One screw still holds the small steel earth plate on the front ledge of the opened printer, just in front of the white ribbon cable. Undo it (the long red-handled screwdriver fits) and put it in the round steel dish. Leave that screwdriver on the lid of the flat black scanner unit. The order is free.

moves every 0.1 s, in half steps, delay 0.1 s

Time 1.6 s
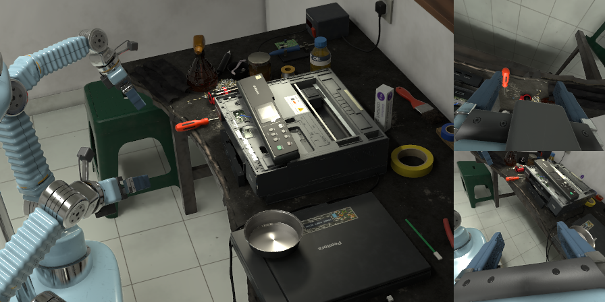C538 R426759555536552577590460484094e356770462 L415801701541591506465510593094e340747636

L613506467515514496500e531506539
L583500468511510494500e524504524
L550498477507506494500
L521498488
hold
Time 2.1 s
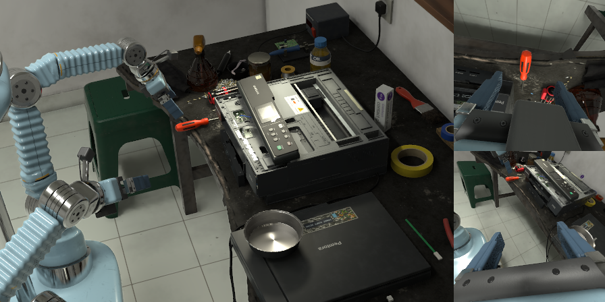C538 R426759555536552577590460484094e356770462 L440804695543590512474500597094e347748646

hold
hold
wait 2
L497494501
hold
hold
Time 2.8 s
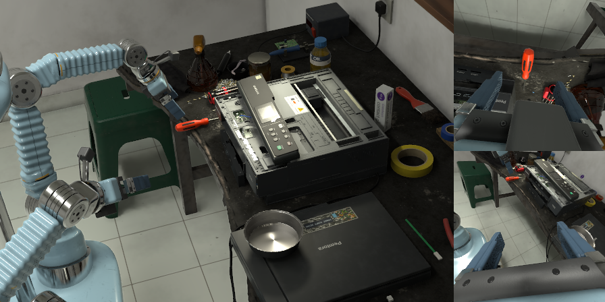C538 R426759555536552577590460484094e356770462 L441803695544589512474500597094e347748646

hold
R506500505502500501480 L500498500500500500480
R517502515505502503461 L502502501500500500464
R535508529508504506500 L505506503499500502500
R549514543514506509474 L508512502
R567520555517508510500 L512516503498500504500
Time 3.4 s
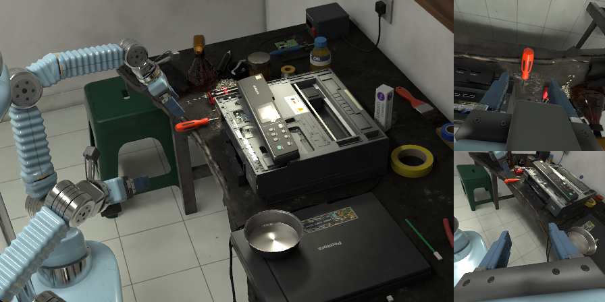C538 R430760557536550579591463482060e357768463 L441804695543589512474500597064e348748646

R580526566523508513500 L514520504
R589532575525510514500e564464534 L515520505498500504500
R591538575525510514500e573464538 L514520504
R591542575525510514500e576466544 L512518503498502504500
R588546572525510514500e578468550 L510516502
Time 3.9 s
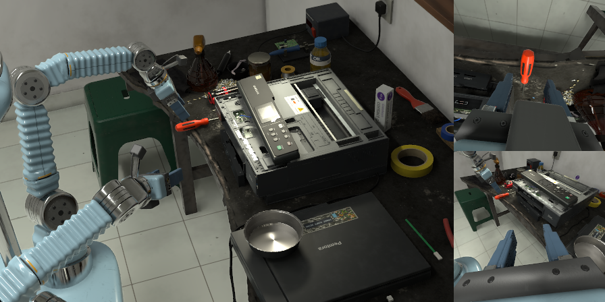C538 R449768574537540584593477470048e371760471 L445810696541591511474500597058e352749650

R581548567523510513500 L510516502499500502500
R577548562521510512500 L510514502499500502500
R567544555517508510500 L508514502
R558538547516508508500 L506510501499500502500
R542522533514506504500 L503506499
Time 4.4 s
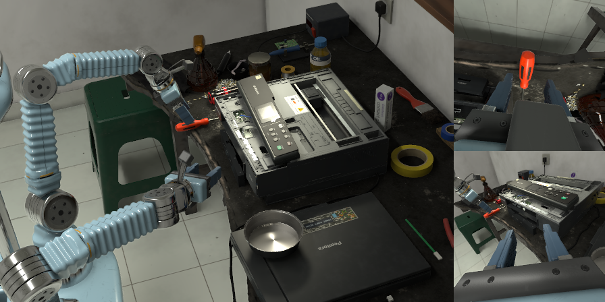C538 R469780591538529588592495461048e388752487 L448814697539592509475501597058e356750652

R530510521508506502500 L502502501
R515502509504502500500e493486557
R505498503 L500498500
hold
R499496497
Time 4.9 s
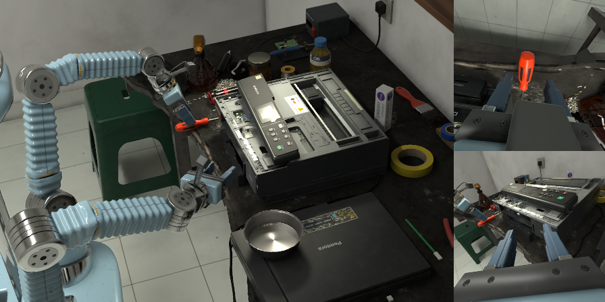C538 R476784596540524588591500458048e387746504 L449816697538592509475501597058e357750653

hold
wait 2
R496496498 L499496497
R497494496 L500496496
hold
hold
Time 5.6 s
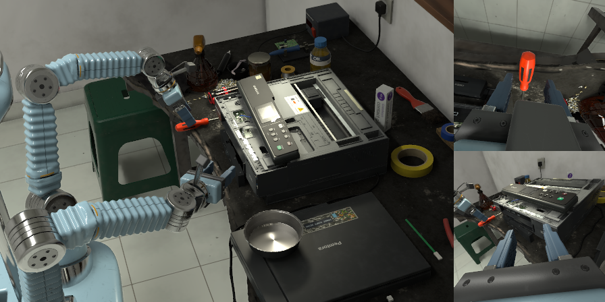C538 R476784596541524588591500458048e387747503 L449816697538592509475501597058e357750653

hold
L498498499502500501492
L497502496
L498504495
L497506492
L497508492
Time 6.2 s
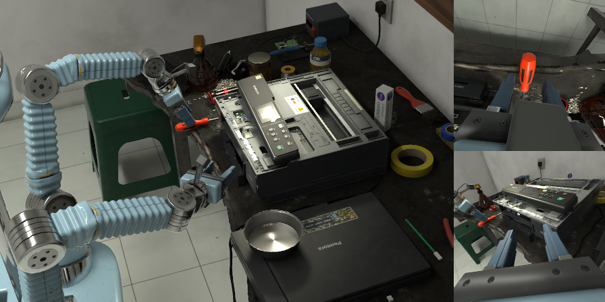C538 R476784596541524588591500458048e387747503 L449817696538592510475500597050e356750653

L494508493
L496508494
L496508494501500503494
L498508495
L499508497500500500500
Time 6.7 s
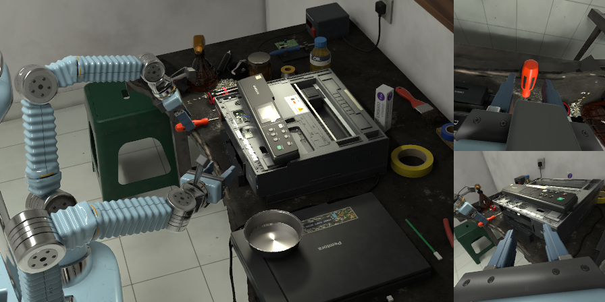C538 R476784596540524588591500458048e387747503 L448819695538592510475500597044e356750653

L498508499
L497510501
L498510499
L498510499
L499508497
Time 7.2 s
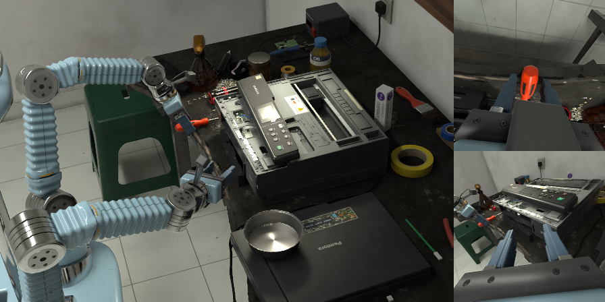C538 R476784596540524588591500458048e387747503 L448823695537592510475500597044e356750653

L498496499
hold
hold
hold
hold
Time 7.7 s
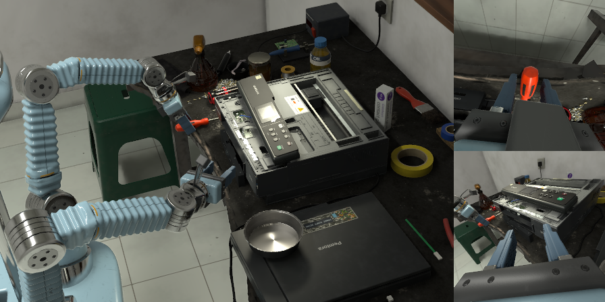C538 R476784596541524588591500458048e387747503 L448823695537592510475500597044e356750653

hold
L499496497500500500460
L499496497500500500460
L501496498500500500460
L500496500500500500470
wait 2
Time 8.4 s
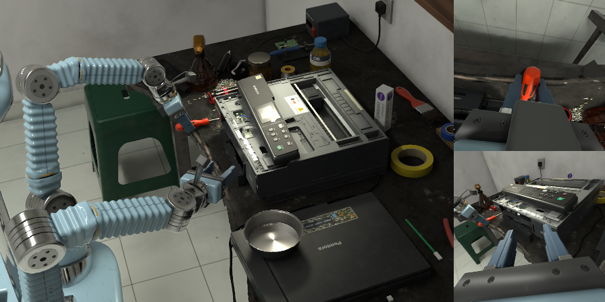C538 R476784596540524588591500458048e387747503 L448823695537592510475500597028e357750653

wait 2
L498490499
L498480499501500498500
L497462496503502493500
L497444496509506486500
L495422497513510477500
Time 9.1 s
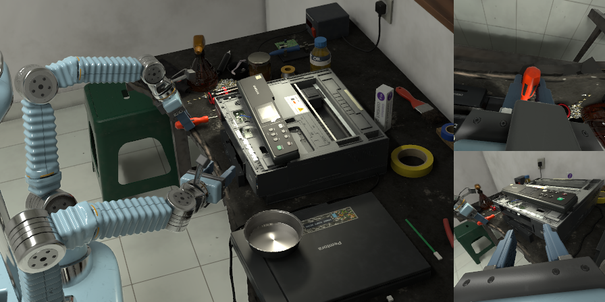C538 R476784596540524588591500458048e387747503 L448819695539592510475499597027e355750652

L495406497517514473500
L496398494523518469500
L501400489528524469500
L506410487533528471500
L509418485539532478500
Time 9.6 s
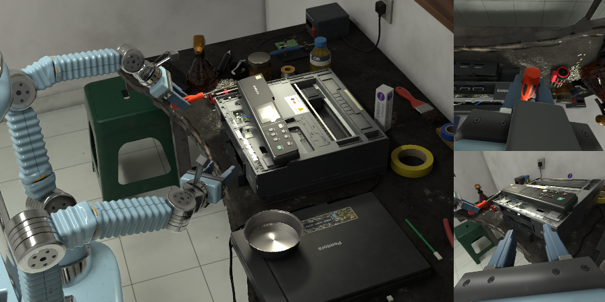C538 R476784596540524588591500458048e387747503 L448798694560578518487487598027e343748643

L516428481543534485500
L519434478545534488500
L519438478547534489500
L520438476548536492500
L521442474547534493500
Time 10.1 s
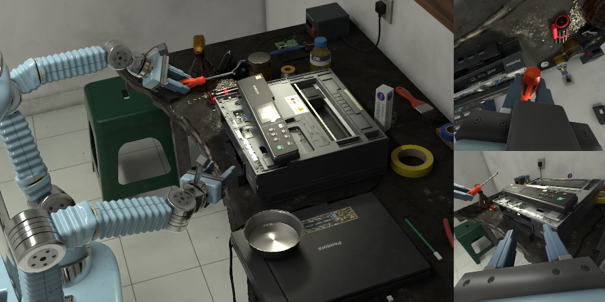C538 R476784596540524588591500458048e387747503 L452781689576561524511452587027e335748640

L523444475548532496500
L522446473547532498500
L524446472550530501500
L525448470552528502500
L526452468551528504500
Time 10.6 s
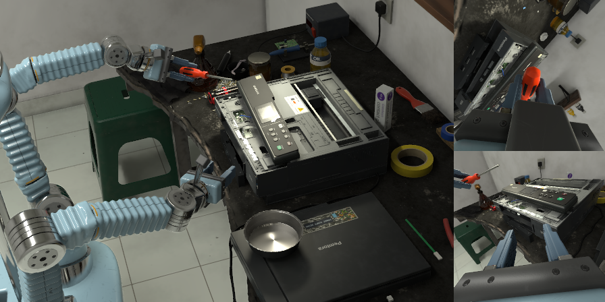C538 R476784596541524588591500458048e387747503 L457767683584549523531422554027e334749641

L526454468552528507500
L528454469552526507500
L528452469553526505500
L527452466553526505500
L526454468552526507500
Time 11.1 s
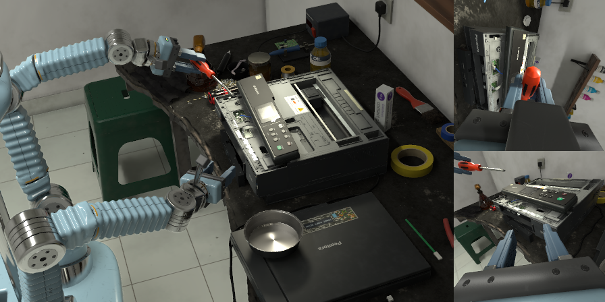C538 R476784596541524588591500458048e387747503 L465756676587543524543410506027e338749643

L527454466552526507500
L527462466552526507500
L525468465552526507500
L524478463551526508500
L524484463552524511500
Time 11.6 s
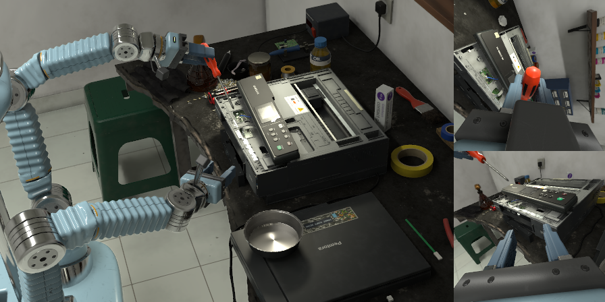C538 R476784596541524588591500458048e387747503 L472747667590538522544422456027e343748645

L525490461552524511500
L525494461552522511500
L525496461552522511500
L525498461551522513500
L524500463551524513500
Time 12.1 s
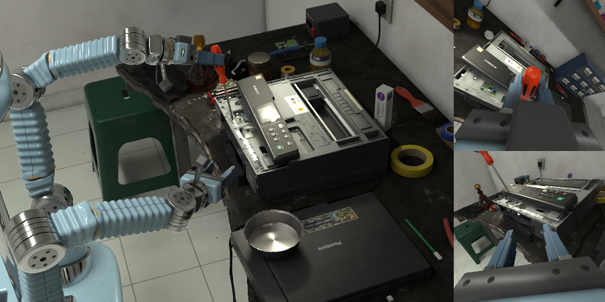C538 R476784596541524588591500458048e387747503 L479745658590537521538455419027e350748647

L521500464548522511500
L518508471540518508500
L514514475532514506500
L510518483524510505500
L506518487515506505500
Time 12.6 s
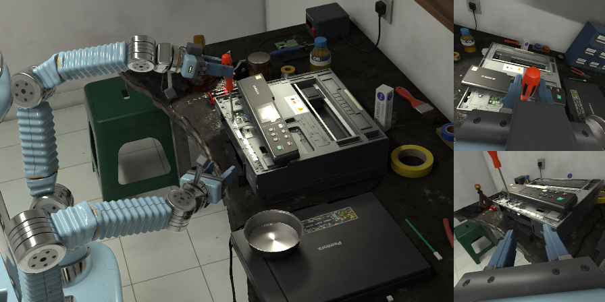C538 R476784596541524588591500458048e387747503 L484747650590538520525493403027e355748647

L501516494
L499512497502502501500
hold
hold
hold
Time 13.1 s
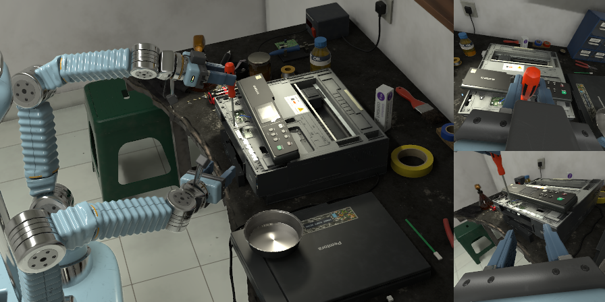C538 R476784596540524588591500458048e387747503 L485752649590539520521500402027e355748647

L498498499498508499500
L498498499498520499500
L498500499500532500500
L500498500500540500500
L501498498500544500500
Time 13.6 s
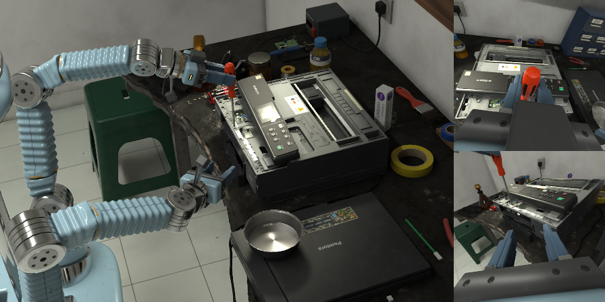C538 R476784596540524588591500458048e387747503 L485752649592539509510500400027e354748647

L501498498500548500500
L500500496501552498500
L501500494501558498500
L501498494499568497500
L502498492499578497500
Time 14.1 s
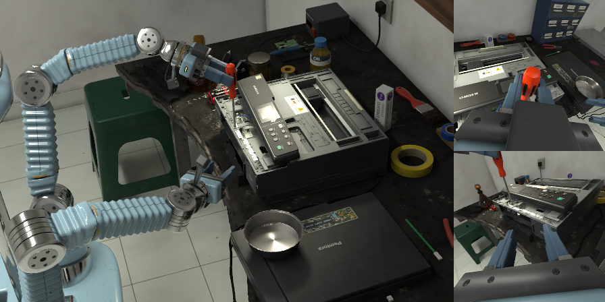C538 R476784596541524588591500458048e387747503 L486753649587539471469500405027e358749650

L501498494499580497500
L498500495500576500500
L497502496500562500500
L497502496500542500500
L495500496500522500500
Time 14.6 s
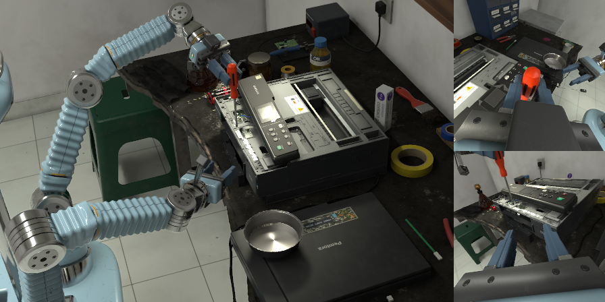C538 R477784596541524588591500458048e387747503 L486753648554539426419500441027e388760658

hold
hold
hold
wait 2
L499504497
L500510496
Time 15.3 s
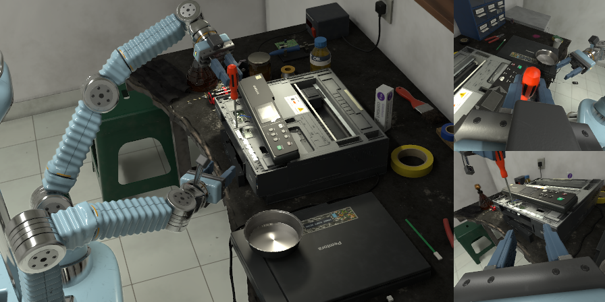C538 R476784596540524588591500458048e387747503 L486754648547539421414500449027e394764660

L499510497
L496506498
L496502498
hold
hold
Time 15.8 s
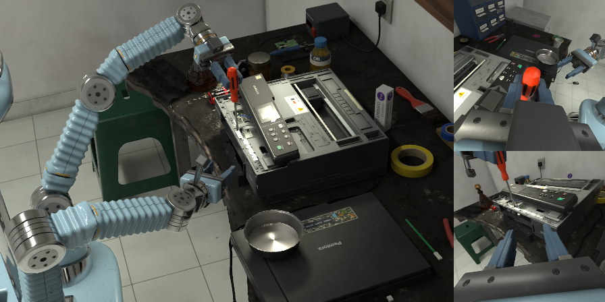C538 R476784596540524588591500458048e387747503 L486756647547538421414501449027e392763660

L498500499
L498498499
L498496499500500500500
L496500498
hold
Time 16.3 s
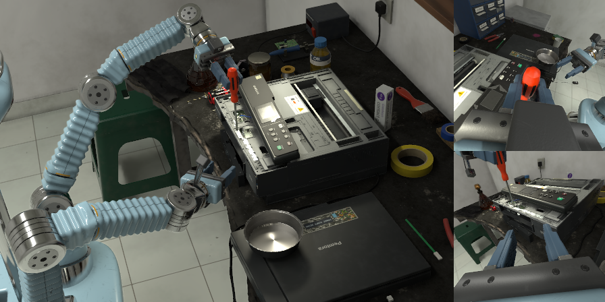C538 R476784596541524588591500458048e387747503 L486756647547539421414500449027e392763660

hold
hold
hold
L500506500500488500500
L502512501499472502500
L504512502501444503500
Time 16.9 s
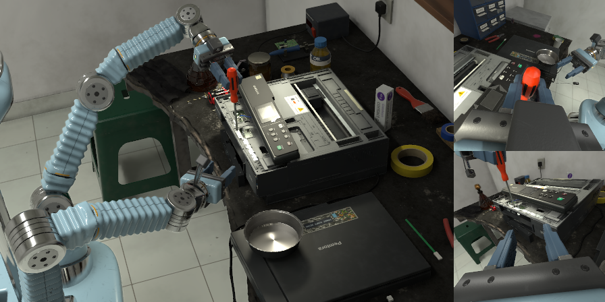C538 R476784596540524588591500458048e387747503 L486756648549538422415500447028e390762660

L505512503500424504500
L503512504502412505500
L502512505501414507500
L502512505499424506500
L500512504497436505500
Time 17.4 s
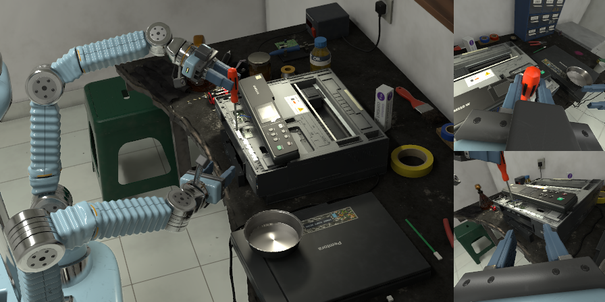C538 R476784596540524588591500458048e387746504 L487756648585537464460501408028e361750651

L498512504497446505500
L499512502499450506500
L499512502497450505500
L500512504497448505500
L500512504497444505500
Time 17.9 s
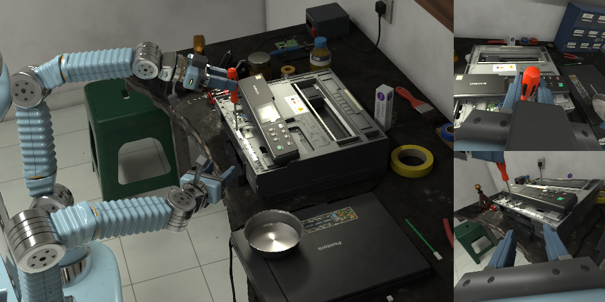C538 R476784596540524588591500458048e387746504 L487756649593537507507501400027e354748648

L500512504496438505500
L498512504496424505500
L496512505495412502500
L496512503496406500500
L496512503496410500500
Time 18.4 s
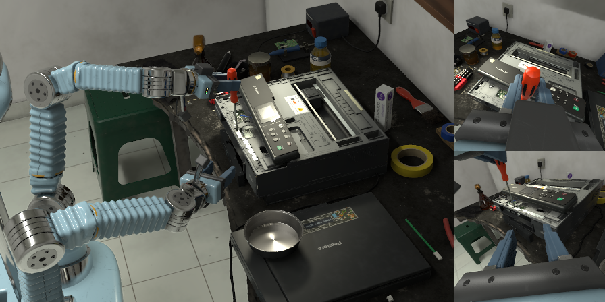C538 R476784596541524588591500458048e387746503 L486756650574538556560501420028e370749646

L498512504497428501500
L498508504498448499500
L498496504498472499500
L502480505497494501500
L503476504498538499500
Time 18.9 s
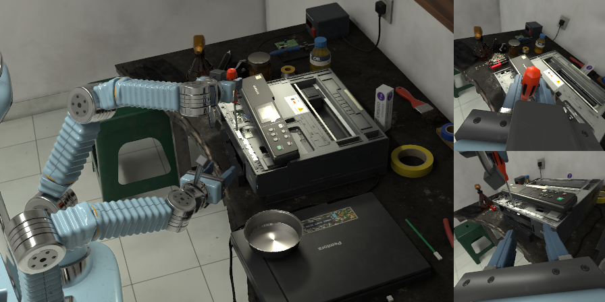C538 R476784596541524588591500458048e387747503 L485756650535538586593500462027e396755634

L501480498498580499500
L499488497498606499500
L503492495497612501500
L502494492500598500500
L500492491499582497500
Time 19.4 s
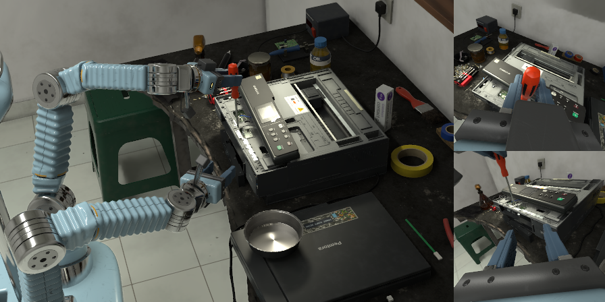C538 R476783596540524588591500458048e387747503 L487753650578540549553500415027e368749646

L499492493499570497500
L500492496499560497500
L499494497501556498500
L498494495500556500500
L495496496500558500500
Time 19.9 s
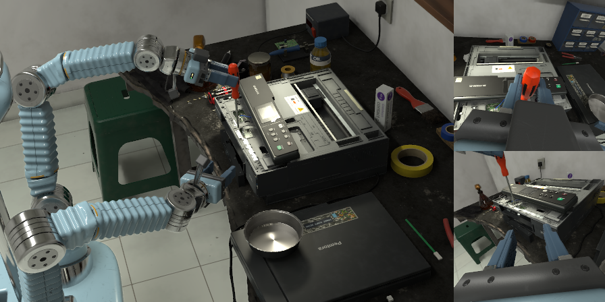C538 R476784596540524588591500458048e387747503 L488753649592539497496500400027e356748648

L496500494498574499500
L494502495499592497500
L494500495500592496500
L494500495499580497500
L494500493498570499500
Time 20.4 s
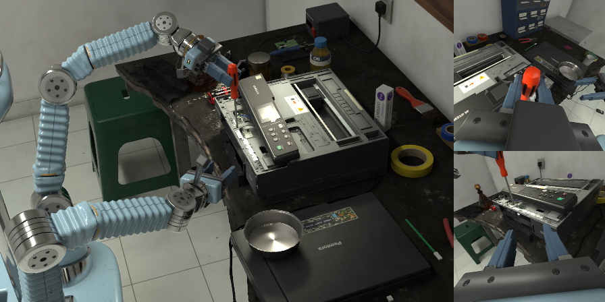C538 R476784596541524588591500458048e387747503 L487753648572539442437500422027e373753655

L495504496500550500500
L496510498500526500500
L495506497
hold
hold
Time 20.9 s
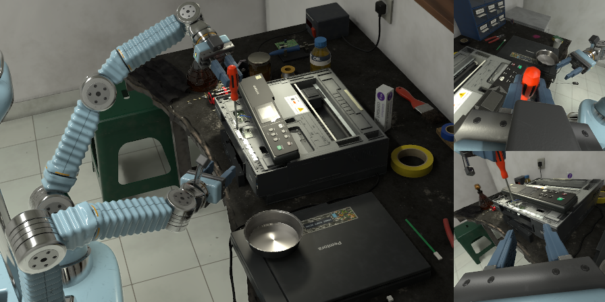C538 R476784596541524588591500458048e387747503 L486755648547538420414500449027e392764661

hold
L499498497
hold
L497500501
L496502503
L496504503
L498504499
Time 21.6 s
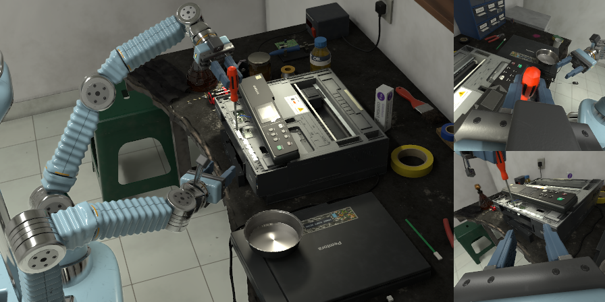C538 R476784596540524588591500458048e387747503 L486756648547538420414500449027e392764662

L498502499
hold
hold
hold
L500506500500488500500
L501512498500472500500
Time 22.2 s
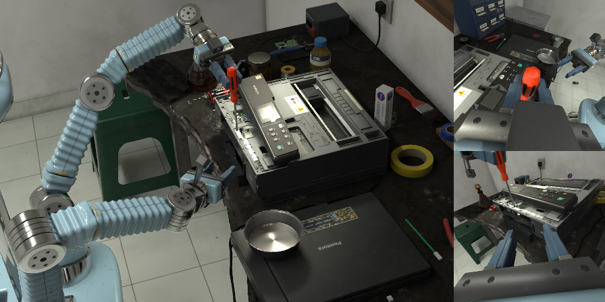C538 R476784596540524588591500458048e387747503 L486756648547538421414500449027e392764662

L503512499501444503500
L504512500500424504500
L504512502502412505500
L503512504501412507500
L502512505499422506500
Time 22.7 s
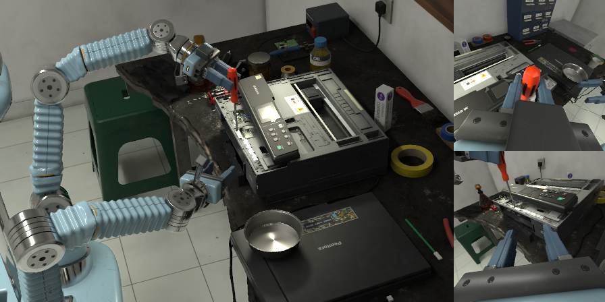C538 R476784596540524588591500458048e387746504 L487756648583537458454501411028e366751653

L500512504497436505500
L500512504497446505500
L499512502497450505500
L499512502497450505500
L498512504497448505500
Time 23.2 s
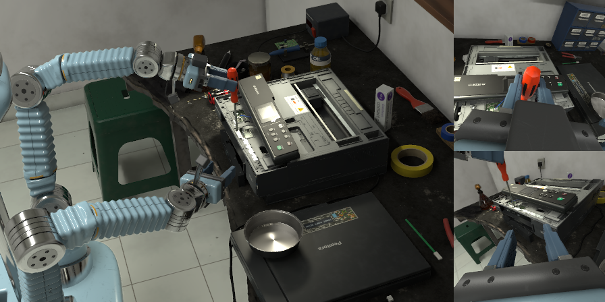C538 R476784596540524588591500458048e387746504 L487756649593537504504501400027e354748648

L500512504496444505500
L498512504496438505500
L498512504496424505500
L496512505495412502500
L497512505495408502500
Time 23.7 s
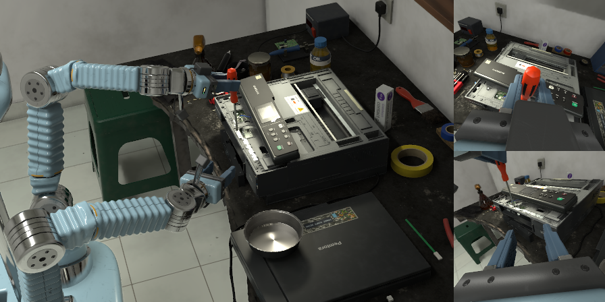C538 R476784596541524588591500458048e387747503 L486756649577537551555501416028e364749647

L498512504496412500500
L498512504497428501500
L499508502498448499500
L498496504498472499500
L500480504498496499500
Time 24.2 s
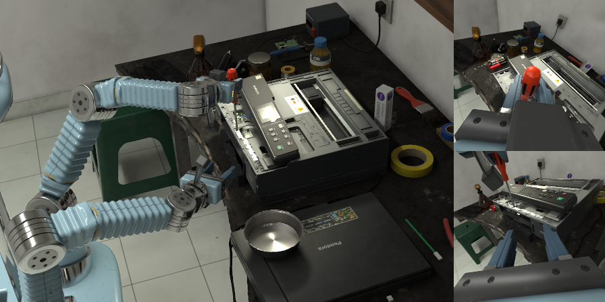C538 R476784596541524588591500458048e387747503 L485756650536538585592501461027e395756637

L502476505498538499500
L500480500498578499500
L501488498498602499500
L503492495497608501500
L502494492499598502500
